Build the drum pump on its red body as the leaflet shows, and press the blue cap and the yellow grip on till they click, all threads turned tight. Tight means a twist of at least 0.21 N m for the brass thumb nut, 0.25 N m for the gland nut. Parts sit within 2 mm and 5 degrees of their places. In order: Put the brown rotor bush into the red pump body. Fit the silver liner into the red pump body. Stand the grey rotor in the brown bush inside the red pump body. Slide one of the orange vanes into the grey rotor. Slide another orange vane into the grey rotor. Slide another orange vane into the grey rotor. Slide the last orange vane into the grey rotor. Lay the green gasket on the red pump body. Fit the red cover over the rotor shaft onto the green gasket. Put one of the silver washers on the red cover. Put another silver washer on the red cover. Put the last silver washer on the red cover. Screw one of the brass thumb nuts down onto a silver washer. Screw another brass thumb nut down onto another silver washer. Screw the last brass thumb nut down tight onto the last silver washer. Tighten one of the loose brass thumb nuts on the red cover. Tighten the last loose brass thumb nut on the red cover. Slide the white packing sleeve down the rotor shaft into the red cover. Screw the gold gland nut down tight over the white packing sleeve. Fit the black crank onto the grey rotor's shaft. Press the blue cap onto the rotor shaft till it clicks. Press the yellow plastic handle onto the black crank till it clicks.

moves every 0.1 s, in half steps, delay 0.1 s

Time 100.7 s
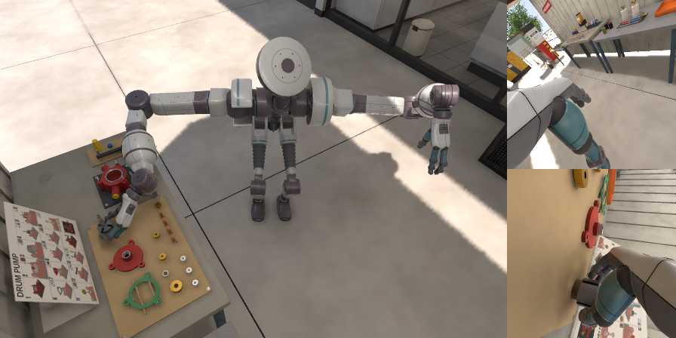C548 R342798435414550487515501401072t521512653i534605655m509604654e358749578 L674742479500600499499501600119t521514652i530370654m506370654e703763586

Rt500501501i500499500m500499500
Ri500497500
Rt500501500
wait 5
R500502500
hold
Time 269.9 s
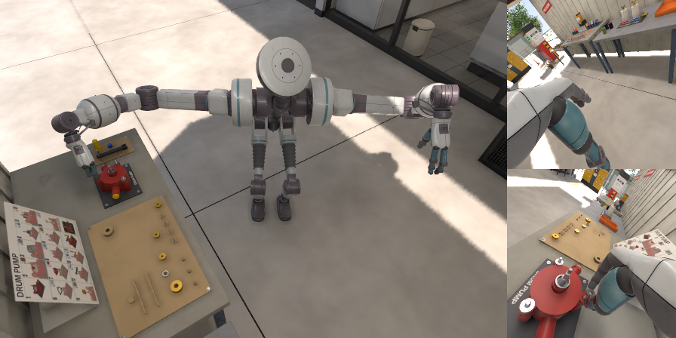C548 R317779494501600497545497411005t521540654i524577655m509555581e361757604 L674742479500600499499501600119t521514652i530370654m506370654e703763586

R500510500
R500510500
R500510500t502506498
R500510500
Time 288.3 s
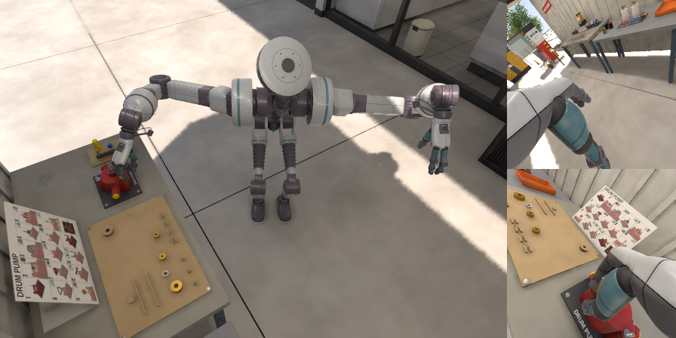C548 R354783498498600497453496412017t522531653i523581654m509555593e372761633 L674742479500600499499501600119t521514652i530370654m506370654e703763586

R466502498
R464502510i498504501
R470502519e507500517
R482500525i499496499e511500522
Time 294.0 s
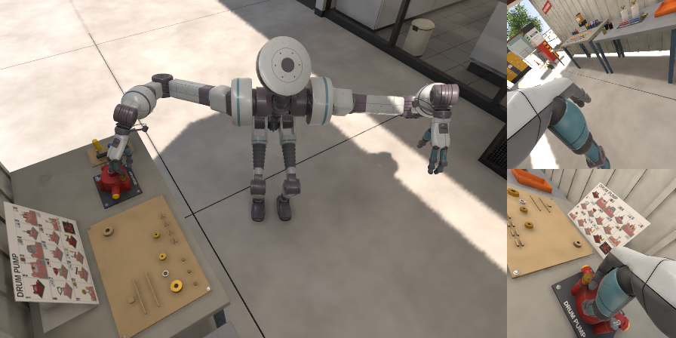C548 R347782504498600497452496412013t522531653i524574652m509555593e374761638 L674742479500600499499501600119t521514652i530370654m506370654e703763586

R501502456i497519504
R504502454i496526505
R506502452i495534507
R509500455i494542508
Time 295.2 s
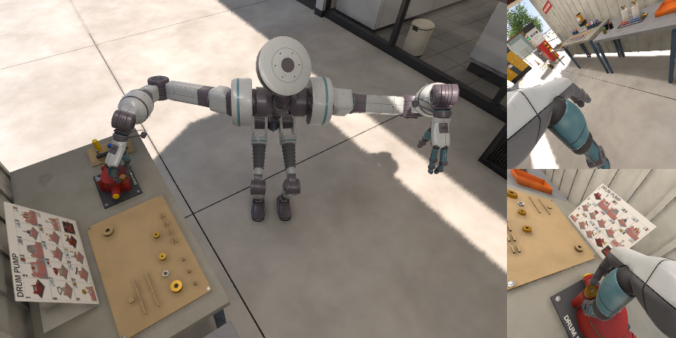C548 R347784496498600496453496412020t522531653i522588655m509555593e370760630 L674742479500600499499501600119t521514652i530370654m506370654e703763586

R495500515i500498500
R486500522i500496500
R487500528i501494499
R495500532i501491499
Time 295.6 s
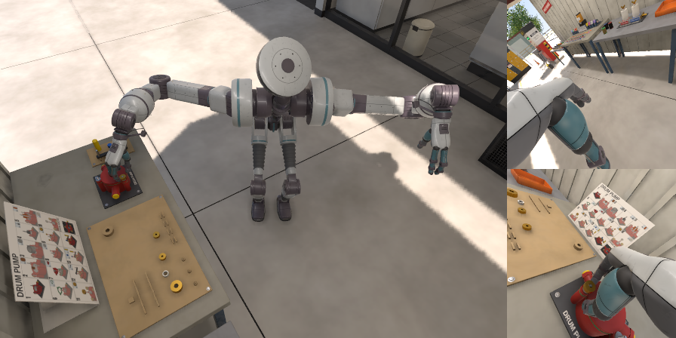C548 R346784499498600496453496412022t522531653i522591656m509555593e372760633 L674742479500600499499501600119t521514652i530370654m506370654e703763586

R507500530i501490499
R518498523i501489499
R526498514i502488498
R532498505
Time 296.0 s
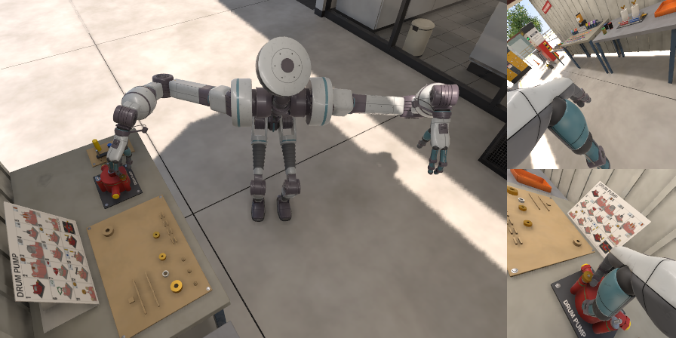C548 R347784505498600496452496412018t522531653i523584655m509555593e375762639 L674742479500600499499501600119t521514652i530370654m506370654e703763586

R533500495
R528500488i500502500
R519500481i499505501e490488486
R512500476i499506501
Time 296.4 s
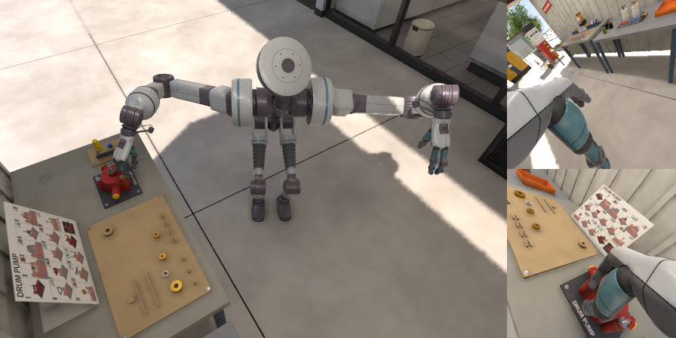C548 R354784504498600496453496412016t522531653i524580653m509555593e375762639 L674742479500600499499501600119t521514652i530370654m506370654e703763586

R503500472i499506501
R494500473i499506501
R484500477i499506501
R476502484i499507501
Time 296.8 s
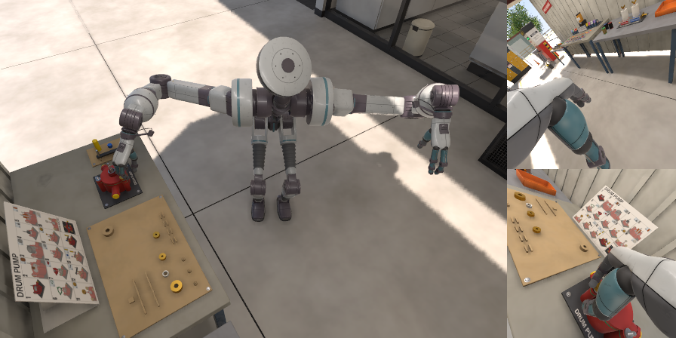C548 R354784498498600496453496412017t522531653i523582654m509555593e372760634 L674742479500600499499501600119t521514652i530370654m506370654e703763586

R470502495i498506501
R467500505i498505501
R469500515
R476500522i499498500
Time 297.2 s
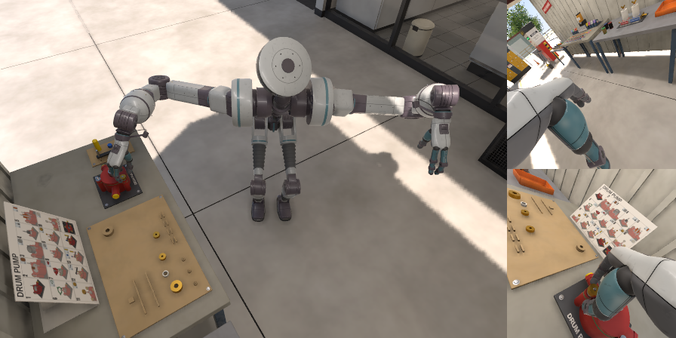C548 R348784497498600496453496412022t522531653i522591656m509555593e371760632 L674742479500600499499501600119t521514652i530370654m506370654e703763586

R486500526i500495500
R493500529i500493499e514498529
R497496528i501492499e512498524
R500492522i501491498
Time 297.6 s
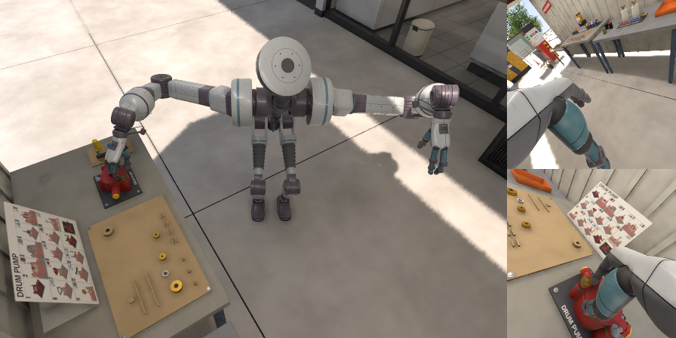C548 R345784502498600496453496412022t522531653i521592656m509555593e373761636 L674742479500600499499501600119t521514652i530370654m506370654e703763586

R500492512i501492499
Ri500495499
R500500500i500499500
Ri500502500
hold
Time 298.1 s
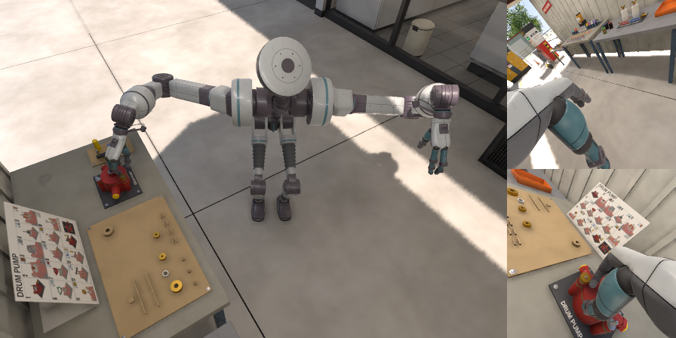C548 R345782505498600496453496412017t522531653i523583654m509555593e374761638 L674742479500600499499501600119t521514652i530370654m506370654e703763586

hold
hold
R500500502
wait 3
R500476498t500498500i500503500
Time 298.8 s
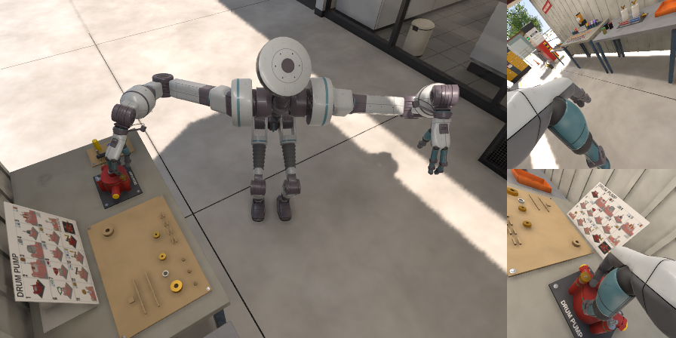C548 R345782505498600496453496412018t522531653i523585654m509555593e374761638 L674742479500600499499501600119t521514652i530370654m506370654e703763586

R506456491
R525464461500502500500
R544486430i499501500
R555506412500502500500e465476429
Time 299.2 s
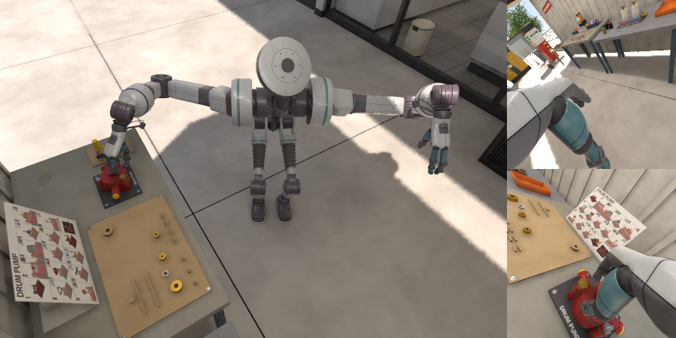C548 R347776502498600496452496412021t521529653i523587654m509555593e372760634 L674742479500600499499501600119t521514652i530370654m506370654e703763586

R558520408500504500500e467472428
R557526410
R559526410500504500500
R559524410
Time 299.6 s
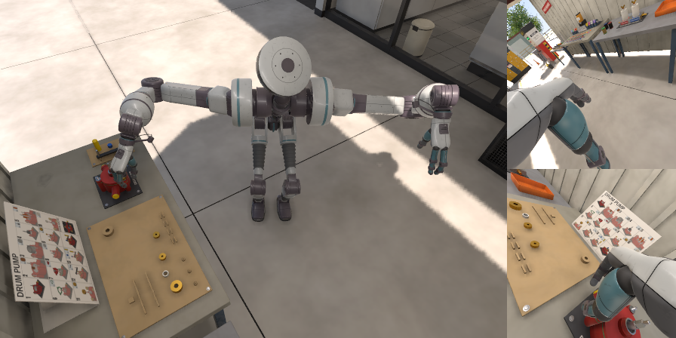C548 R359779482498600497451496413022t522529653i522587654m509555593e364755617 L674742479500600499499501600119t521514652i530370654m506370654e703763586

R560524409500502502500
R557524410498502502500
R557524410498504500500
R557524410
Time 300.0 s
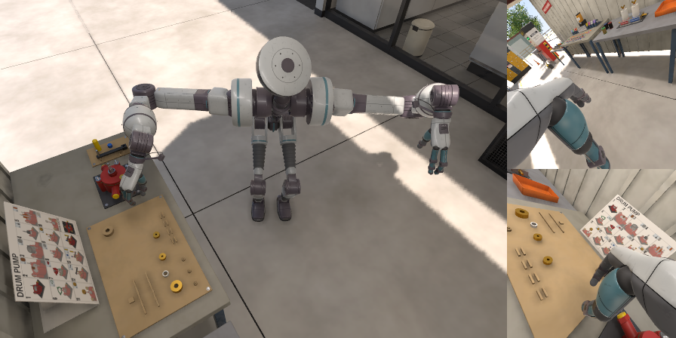C548 R372785462498600497449496414022t522529653i522587654m509555593e359752597 L674742479500600499499501600119t521514652i530370654m506370654e703763586

R557524410500502500500
R557524414500504502500
R552520421
R540516440498502500500
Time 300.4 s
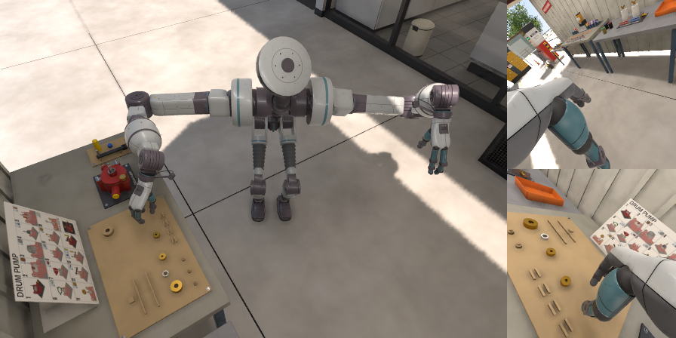C548 R384790442498600497446496416022t522529653i522587654m509555593e358748573 L674742479500600499499501600119t521514652i530370654m506370654e703763586

R525510461
R511504482
R503500494
hold
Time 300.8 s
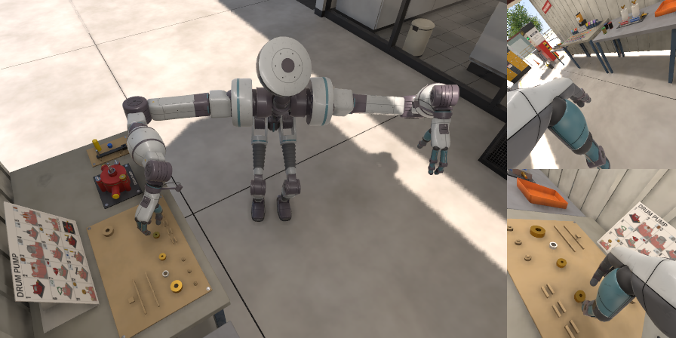C548 R391793432498600497445496416022t522529653i522587654m509555593e359746562 L674742479500600499499501600119t521514652i530370654m506370654e703763586

R500500502
R500502500
R503514494
R504526490
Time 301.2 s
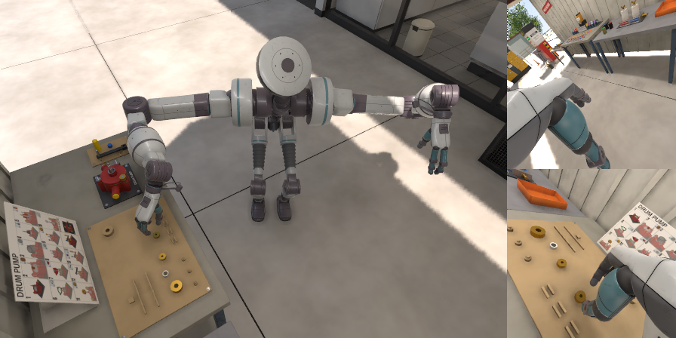C548 R391793432498600496445496416022t522529653i522587654m509555593e359746562 L674742479500600499499501600119t521514652i530370654m506370654e703763586

R504534490
R503536494
R502532498
R500526500
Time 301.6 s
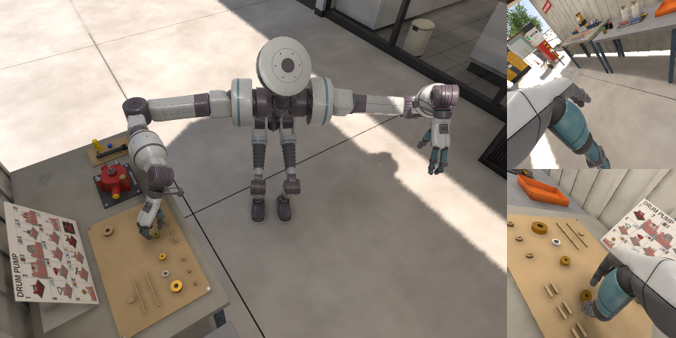C548 R392799431498600497445496416022t522529653i522587654m509555593e360746560 L674742479500600499499501600119t521514652i530370654m506370654e703763586

R500514500
R500504500
hold
Rt500499500
Rt500501500i500499500
Rt500505500i501496500
hold
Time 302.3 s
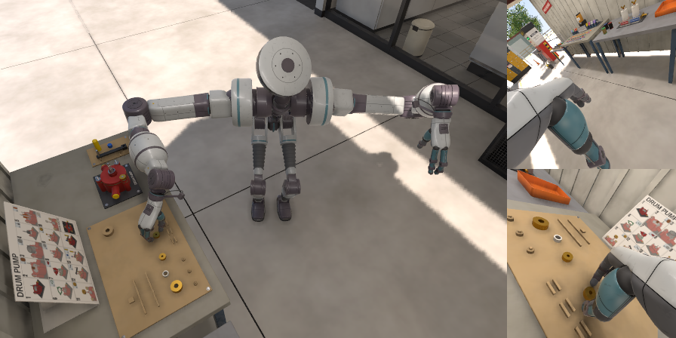C548 R391803431498600496445496416022t522529653i522587654m509555593e360746561 L674742479500600499499501600119t521514652i530370654m506370654e703763586

Ri501496500
Rt500504500i500496500
hold
Rt500503500i500496500
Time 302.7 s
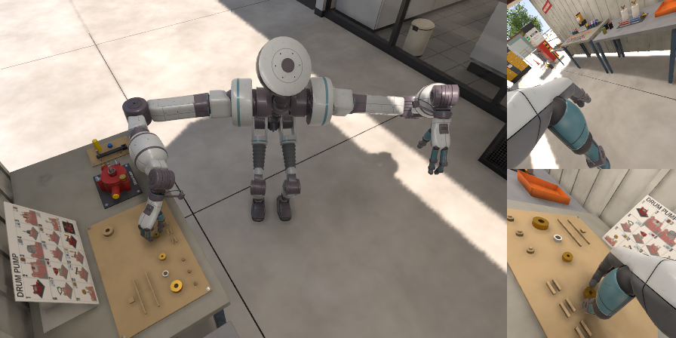C548 R391803431498600496445496416014t522534653i523583655m509555593e360746561 L674742479500600499499501600119t521514652i530370654m506370654e703763586

Rt500499500i500501500
Rt500503499i500497499m500499499
Rt500506498i501494498m500499496
R500496500t500509498i501491498
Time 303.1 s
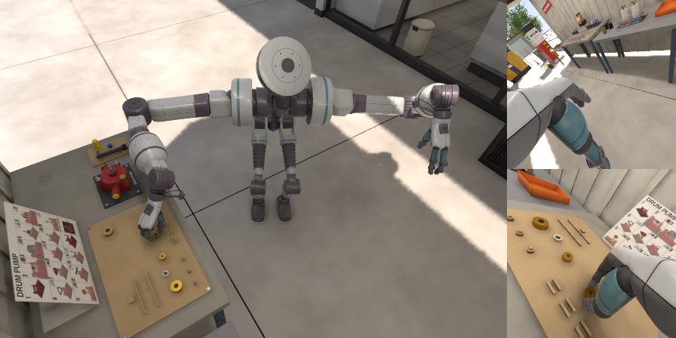C548 R391803431498600496445496416013t522535653i523582655m509555593e360746561 L674742479500600499499501600119t521514652i530370654m506370654e703763586

R497478504m500500496
R492456513m500500496
R475446539500506500500m500500496
R457446564500512500500m500500496
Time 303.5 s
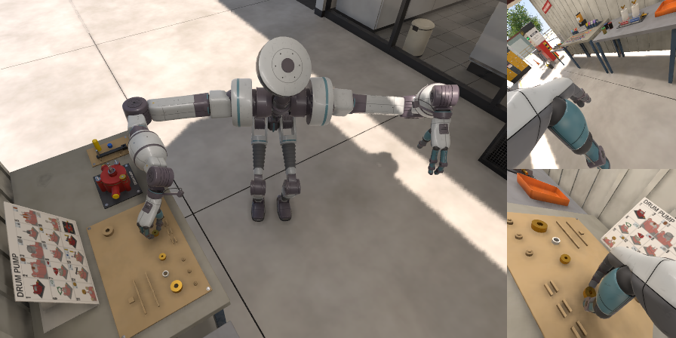C548 R391798432498600496445496416010t522537653i523580654m509554588e359746562 L674742479500600499499501600119t521514652i530370654m506370654e703763586

R447452578500516500500t501508498m500500496
R442456582500516500500
R444458582502514500500m500500496e497514577
R444458582502514500500e500514575
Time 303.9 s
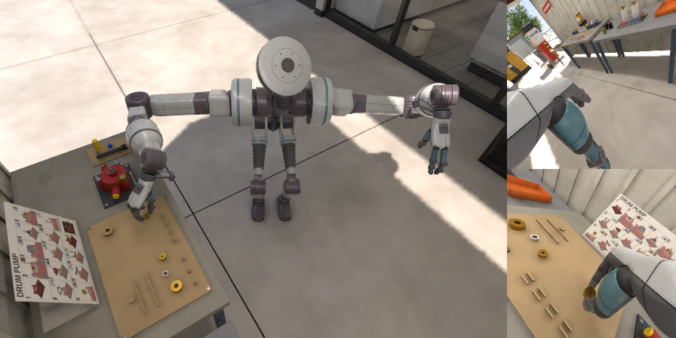C548 R380788448497600496437495423010t522537653i523580654m509554583e358749578 L674742479500600499499501600119t521514652i530370654m506370654e703763586

R444458582502516500500e502514573
R442460582502516500500m500501498e507516570
R444458580502516500500e507516566
R444458582502516500500
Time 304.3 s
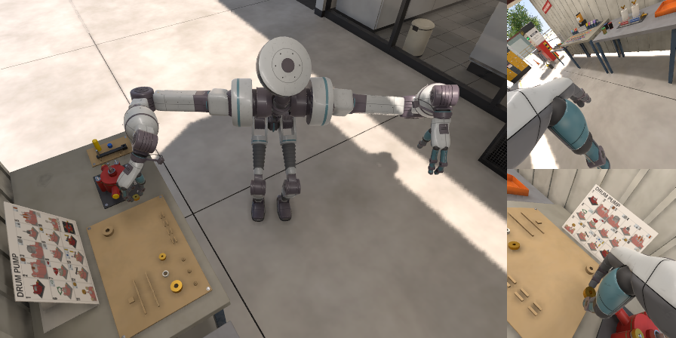C548 R368778465497600496429495430010t522537653i523580654m509554580e359752595 L674742479500600499499501600119t521514652i530370654m506370654e703763586

R444460582502514500500
R442458582500514500500
R442458582502516500500e513514555
R444458582502516500500
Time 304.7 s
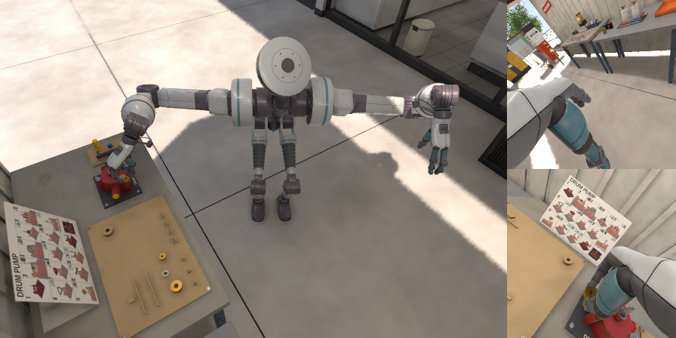C548 R356769484497600497421495439010t522537653i523580654m509555579e362757608 L674742479500600499499501600119t521514652i530370654m506370654e703763586

R444464582502516500500
R442472584502516500500
R442498584502518500500e521516554
R445524578500518500500e528518565
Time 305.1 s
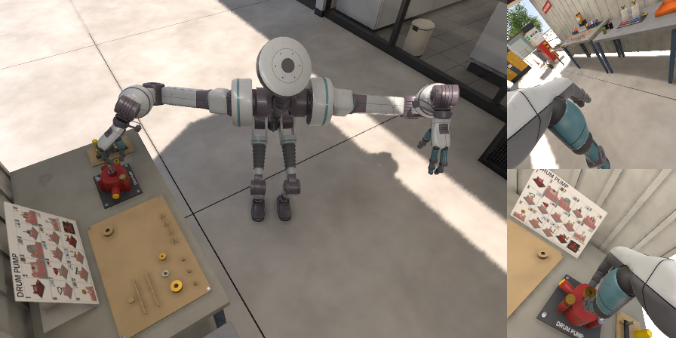C548 R343762502497600497414496449010t522537653i523580654m509555579e366761619 L674742479500600499499501600119t521514652i530370654m506370654e703763586

R452548567500518500500e530516564
R463560553502514502500
R476556535502510502500
R487538520500508500500
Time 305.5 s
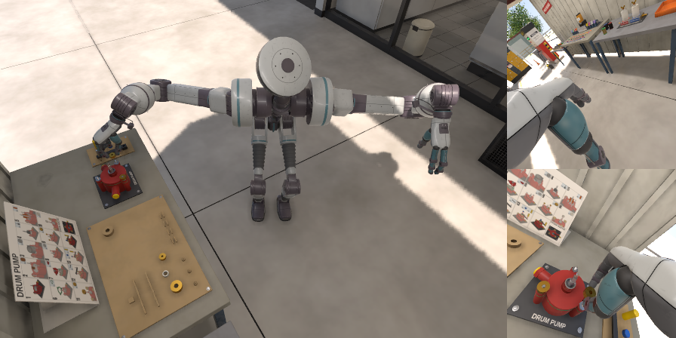C548 R333771517496600498409496460010t522537653i523580654m509555579e372765633 L674742479500600499499501600119t521514652i530370654m506370654e703763586

R495518507
hold
R500500500
hold
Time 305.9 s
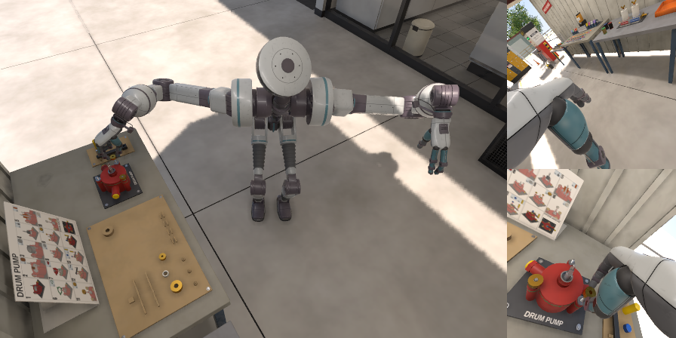C548 R331776520496600498407496463010t522537653i523580654m509555579e374767636 L674742479500600499499501600119t521514652i530370654m506370654e703763586

hold
R504500501500500502500
R506502501
R504504501500500502500
R502508500
